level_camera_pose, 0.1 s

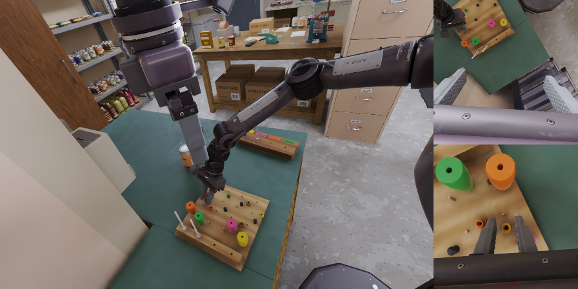R -152 646 443, -38 87 -32, -64 0 77, 26. L -74 164 235, 0 100 0, 39 0 -92, 110. Base. Camera 677, -11 64 76, 99 17 0
R462661361462587468436500577026 L481541309500600500539500408110 B500500500

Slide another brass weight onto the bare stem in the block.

R462662361462587468436500577026 L482541309
